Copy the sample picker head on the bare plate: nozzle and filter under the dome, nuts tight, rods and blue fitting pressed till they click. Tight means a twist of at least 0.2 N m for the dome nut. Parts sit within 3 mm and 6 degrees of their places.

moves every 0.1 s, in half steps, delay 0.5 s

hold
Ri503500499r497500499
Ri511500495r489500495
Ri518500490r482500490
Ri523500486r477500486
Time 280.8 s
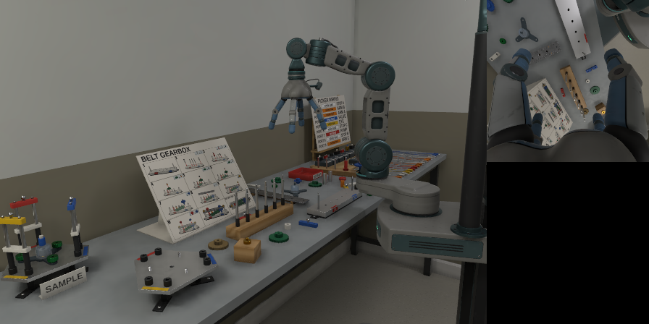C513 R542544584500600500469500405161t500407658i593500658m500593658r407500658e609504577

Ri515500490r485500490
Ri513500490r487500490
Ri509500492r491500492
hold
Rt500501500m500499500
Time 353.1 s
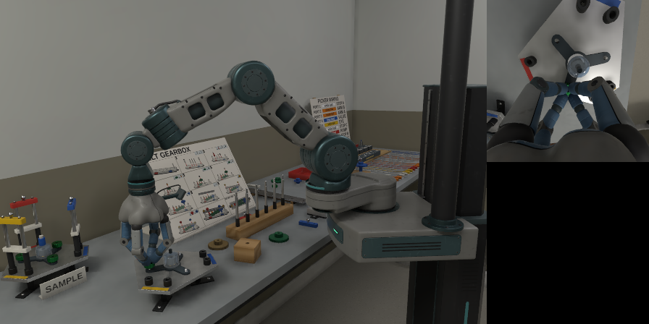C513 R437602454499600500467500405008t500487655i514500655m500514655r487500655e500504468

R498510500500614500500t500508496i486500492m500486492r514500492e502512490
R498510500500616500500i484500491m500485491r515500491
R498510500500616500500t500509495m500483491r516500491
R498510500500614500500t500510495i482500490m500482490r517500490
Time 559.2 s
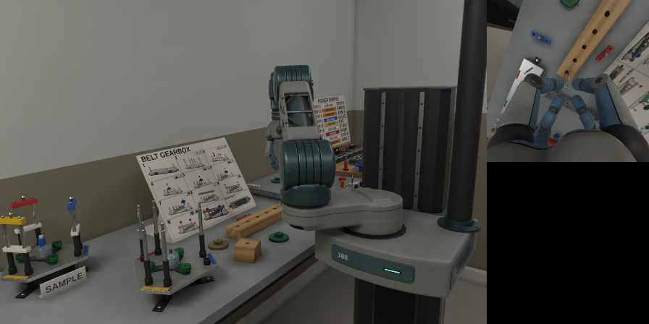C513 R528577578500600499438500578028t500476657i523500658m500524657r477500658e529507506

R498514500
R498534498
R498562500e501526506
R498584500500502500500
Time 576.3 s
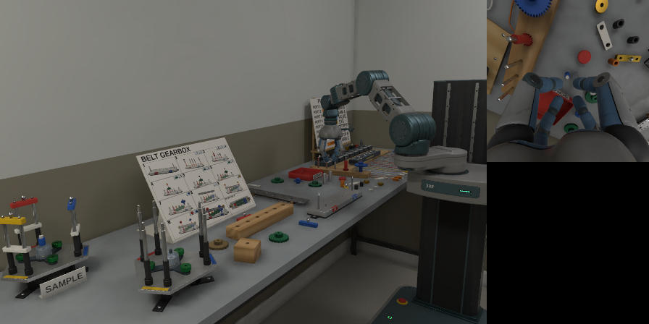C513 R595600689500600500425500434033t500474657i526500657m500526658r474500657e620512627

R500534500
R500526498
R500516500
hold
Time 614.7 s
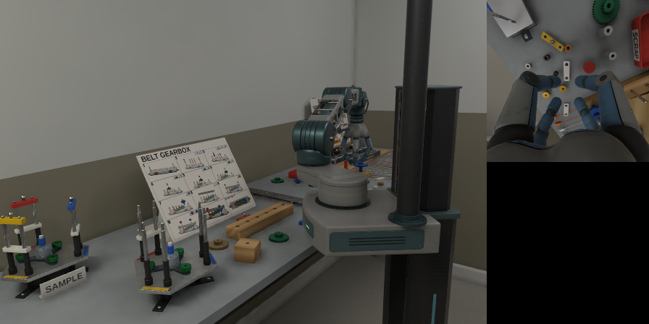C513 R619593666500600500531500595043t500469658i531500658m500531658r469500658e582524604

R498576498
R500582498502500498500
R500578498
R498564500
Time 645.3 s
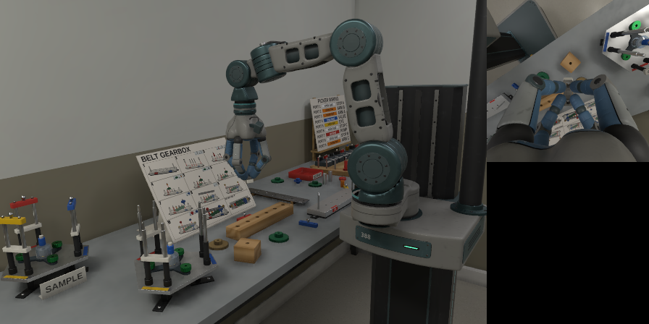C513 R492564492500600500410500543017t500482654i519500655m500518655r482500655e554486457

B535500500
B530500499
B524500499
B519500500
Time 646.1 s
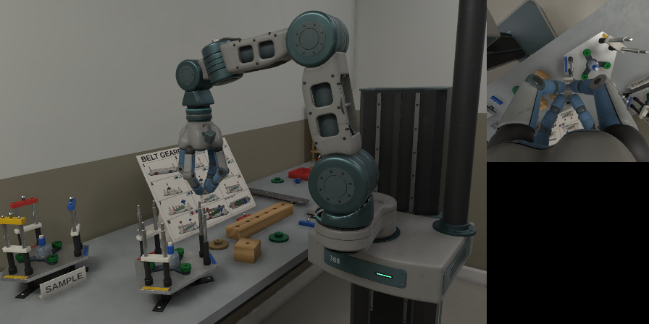C513 R469564466500600500410500543018t500482654i519500655m500518655r482500655e531486430

hold
hold
R506504501
R510510502
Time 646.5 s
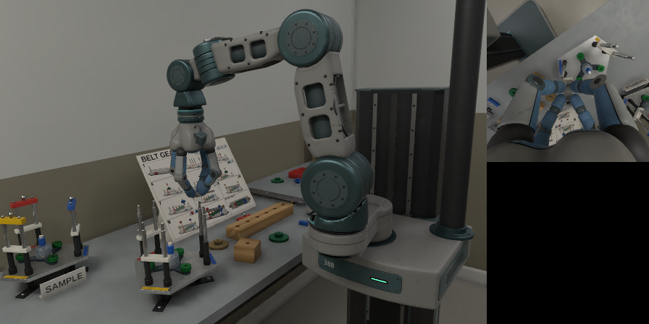C513 R467564463500600500410500543018t500482654i519500655m500519655r482500655e528486427

R512518502500498500500
R512526502
R508528501
R504526499
R500524500
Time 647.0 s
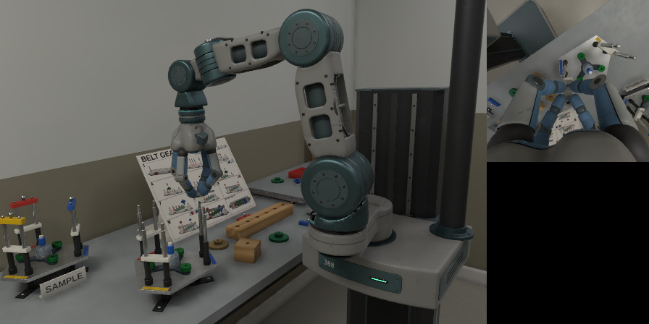C513 R468565463500600500410500543018t500482654i519500655m500519655r482500655e529486427

R500522500
R500520500
R500518500
R500522500
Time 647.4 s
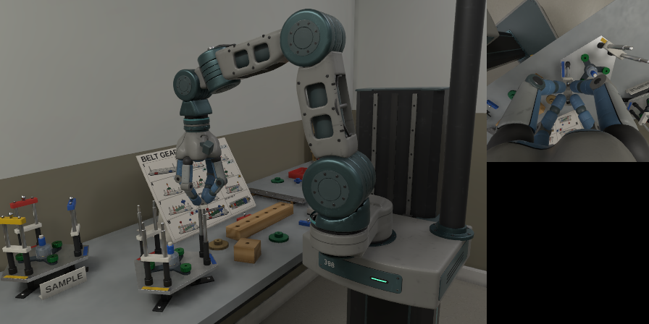C513 R470570463500600500410500543018t500482654i519500655m500519655r482500655e529486427

R498522502
hold
hold
hold
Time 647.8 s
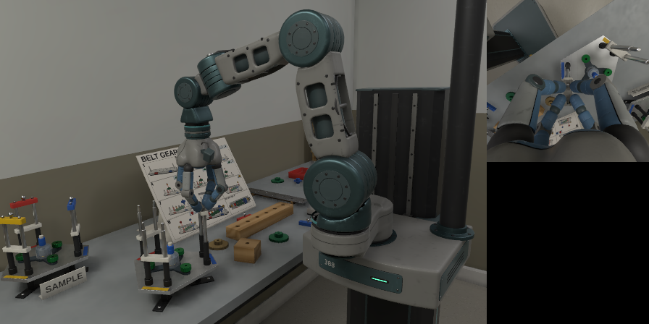C513 R470573463499600501409499542018t500482654i519500655m500519655r482500655e528486427

R500508502
R500522502
R498540502
R498554502
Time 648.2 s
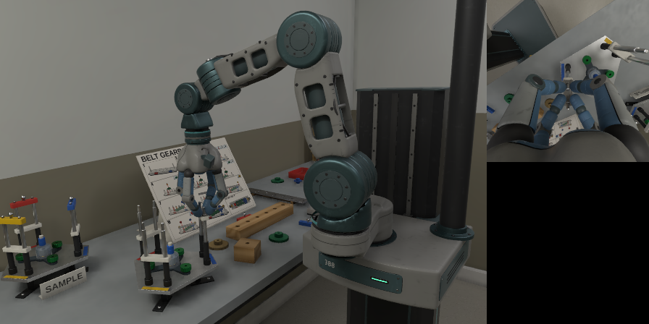C513 R470576463500600500409500543018t500482654i519500655m500519655r482500655e528486428

R498554502
R500548502
R500532502
R498516502
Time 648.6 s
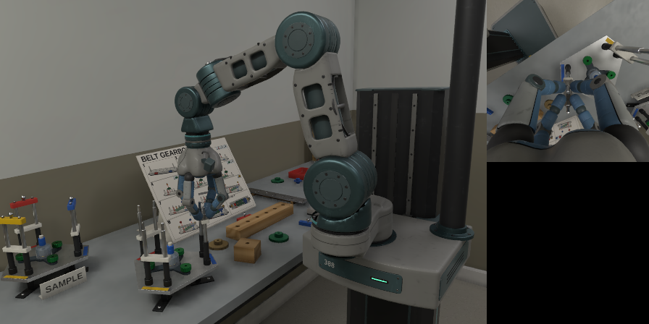C513 R470581463500600500409500543018t500482654i519500655m500519655r482500655e526487429

R498508502
hold
hold
R498504502t500521488i466500476m500466476r533500477
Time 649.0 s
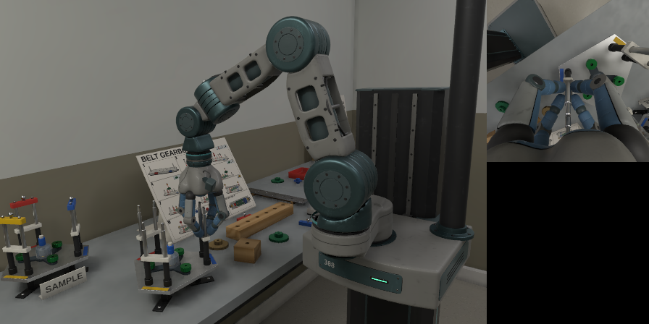C513 R470590463500600500409500543018t500482654i519500655m500519655r482500655e523488431

R498500502t500508495i482500489m500482489r517500490
R498498502t500493501i504500499m500504499r496500500
R498496502t500488503i512500502m500512502r487500502
R498488502t500486504i514500503m500514503r485500503
R500476500t500492503i511500503m500511503r489500503
R500450500i504500501m500504501r496500501
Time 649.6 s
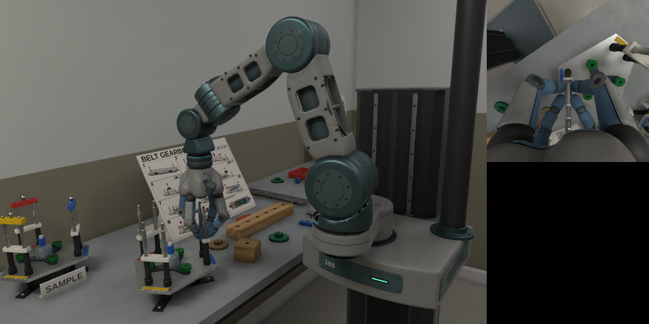C513 R470590463500600501410499543018t500482654i519500655m500519655r482500655e523488431

R502426502
R505412507500504500500t500501500
R507412519500508498500
R513432547498516498500
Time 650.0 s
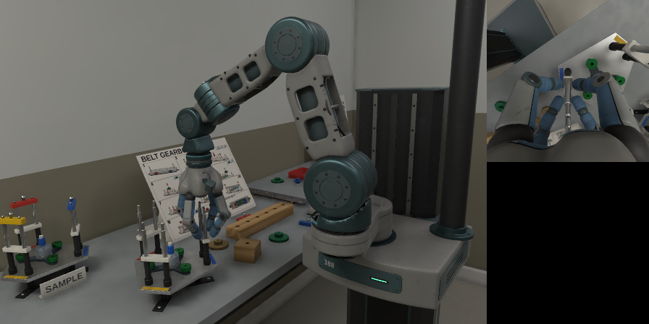C513 R469589464500600500410500543040t500470657i529500657m500529657r471500657e524488431

R521460572498524498500
R524492591500530500500
R524514602500532500500
R520526606500534500500
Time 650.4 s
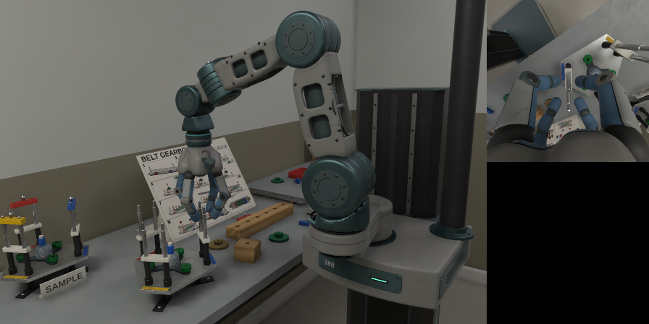C513 R470573465499600501410499544043t500469658i531500657m500531657r469500657e529486428

R518530606500536500500
R516532607502536500500
R516534607502536500500
R516534607502534500500
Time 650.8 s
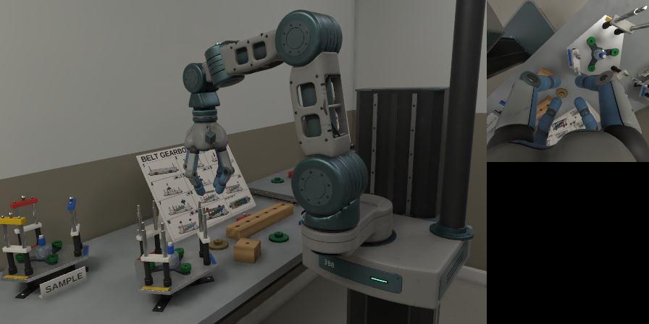C513 R474566480499600500420500560043t500470658i531500657m500531657r469500657e525486434

R518532604500534500500
R518532604500534500500
R518532606502536500500e480530580
R518534604502536500500e484536579
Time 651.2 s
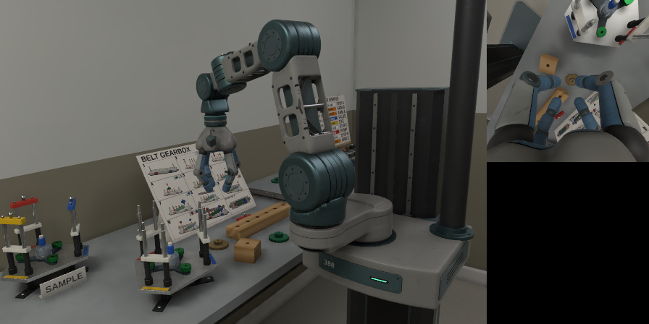C513 R478573503500600500438500579043t500470658i531500657m500531657r469500657e517488449

R522534604502534502500
R524534604502534502500
R526536603502534500500
R525534597502534500500
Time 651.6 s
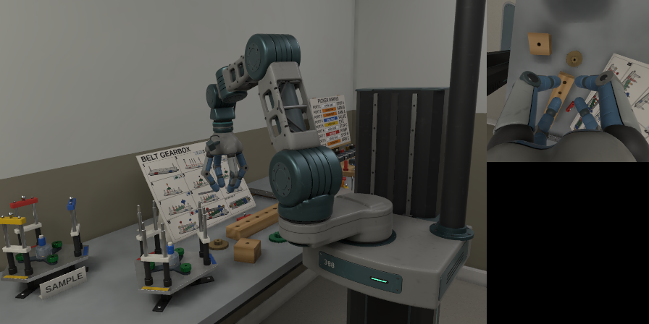C513 R482580526500600499460501592043t500470658i531500657m500531657r469500657e511493467

R524532589502532502500
R519524570502524502500
R511516545502514502500
R503506520502506500500
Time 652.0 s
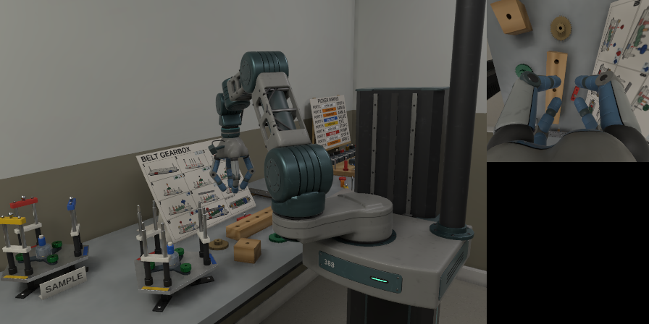C513 R486587548500600499485501599043t500470658i531500657m500531657r469500657e508501486

hold
R500500500500500500500
hold
hold
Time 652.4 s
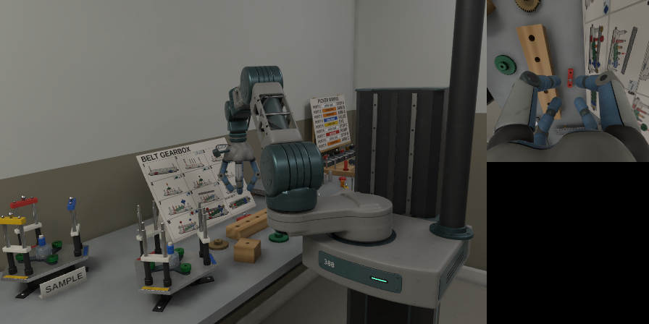C513 R491593565500600499505501600043t500470658i531500657m500531657r469500657e508507499

R500512498t500498500i501500500m500501500r498500500
R498530498
R498554498
R498572500i501500500m500501500
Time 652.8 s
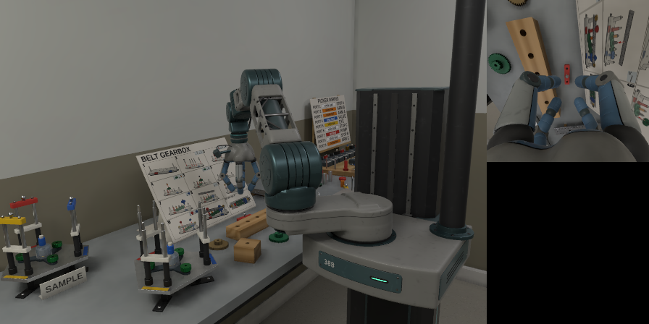C513 R491594567500600500507500600043t500470658i531500657m500531657r469500657e508508500

R500580500
R500576500
R500562500
R500546500
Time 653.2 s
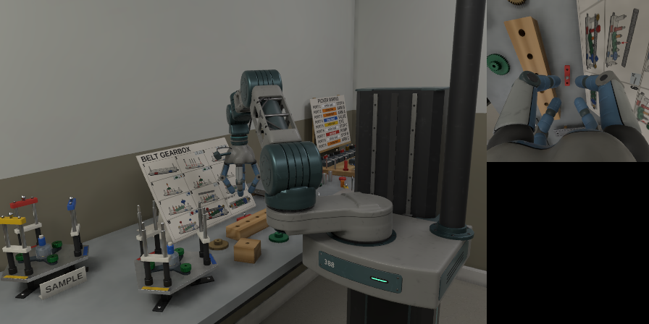C513 R491598567500600500507500600045t500468658i532500658m500532658r468500657e507510501

R500530500
R500516498
R500506498
hold
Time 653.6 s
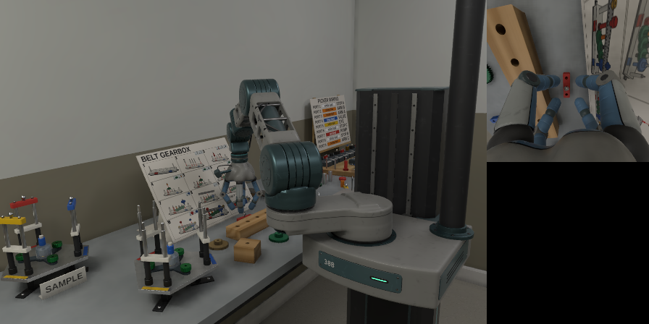C513 R491614567500600499507501600046t500468658i532500658m500532658r467500657e506516505

hold
Rt500506500i495500500m500495500r505500500
hold
Rt500506500i495500500m500495500r505500500
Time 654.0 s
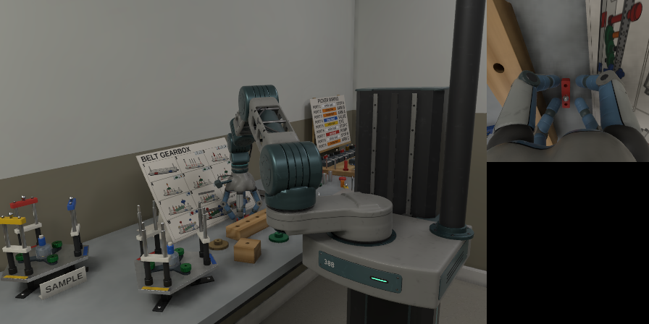C513 R491620566500600500507500600046t500468658i532500658m500532658r467500657e506518506

Rt500506500i495500500m500495500r505500500
Rt500506500i495500500m500495500r505500500
Rt500506500i495500500m500495500r505500500
Rt500506499i495500500m500495500r505500500
Rt500501499i500500499m500495500r505500500
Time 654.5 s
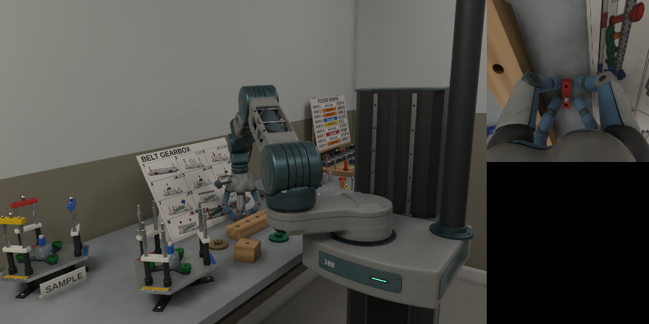C513 R491620567500600500507500600036t500473658i528500658m500528658r472500657e506518506

Rt500504498i495500498m500496498r504500499
Rt500510496i486500494m500487494r511500495
Rt500516493i478500490m500480489r519500490
Rt500516492i476500488m500477488r522500488
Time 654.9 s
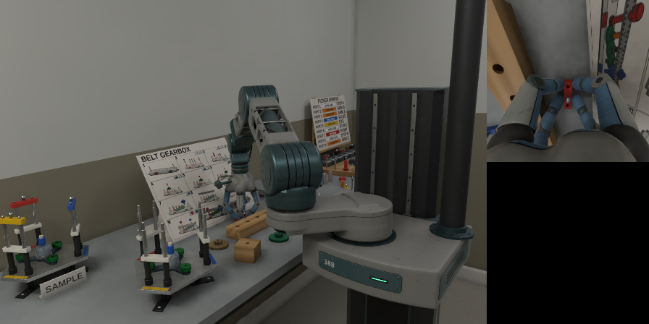C513 R491620567500600500507500600025t500479658i524500658m500523658r477500658e506518506

R500496500m500478488
R500488500r520500489
R500468500
R500442500
R500416498
